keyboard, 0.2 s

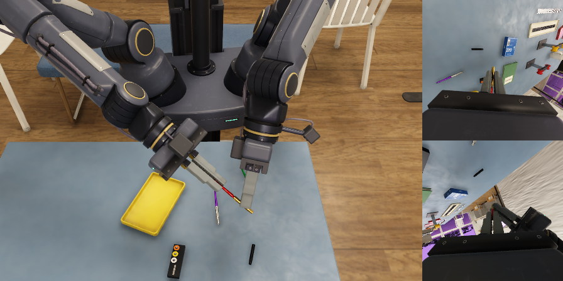R 12 577 444, 76 46 -46, 61 -28 74, 3. L 66 598 420, -17 83 -53, -16 -55 -82, 6. Camera 750, 0 72 69, 100 0 0

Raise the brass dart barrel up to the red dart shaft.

R> i18 e10 l11 x3 L> x6
